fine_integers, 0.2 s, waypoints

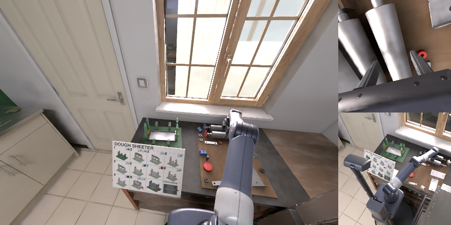R 712 -231 82, 13 0 -99, -99 2 -13, 67. Base. Camera 28 161 798, 78 8 -61, 10 -99 0
71220,-23057,8158,-21337,21680,-1353,6725,0,0,0

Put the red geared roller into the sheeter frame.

71692,-23051,4859,-21330,21670,-1387,6726,-1,-83,0
